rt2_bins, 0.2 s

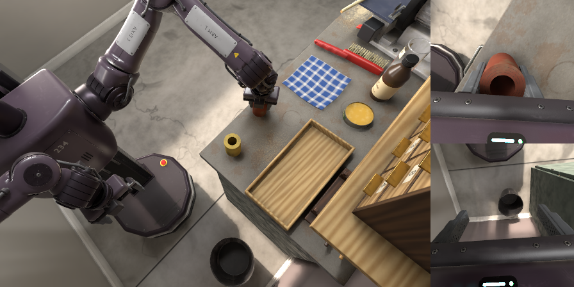R 306 31 136, 0 0 -100, 0 100 0, 110. L 347 581 34, -8 15 -99, 87 50 0, 51. Camera 614 190 778, -35 21 -91, 71 70 -11

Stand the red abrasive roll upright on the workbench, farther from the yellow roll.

0 128 128 128 128 128 128 0 128 128 130 128 128 128 160
